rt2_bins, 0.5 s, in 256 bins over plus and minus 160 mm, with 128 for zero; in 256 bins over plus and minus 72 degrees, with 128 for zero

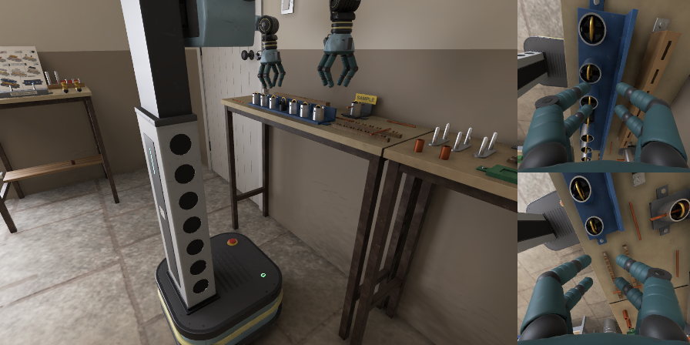R 384 -174 961, 0 1 -100, 94 -33 -1, 32, tips 19 -24 131, 19 24 131, -19 24 131, -19 -24 131. L 411 186 919, 3 -8 -100, 99 11 2, 33, tips 18 24 131, 19 -25 131, -19 -25 131, -19 25 131. Base. Camera -314 -755 1063, 51 74 -43, 82 -57 -1

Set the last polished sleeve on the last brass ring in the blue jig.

0 128 128 128 128 128 128 182 128 128 128 128 128 128 128 128 128 128 128 128 177 213 128 131 123 108 181 128 128 128 128 128 128 128 128 128 128 128 128 128 128 128
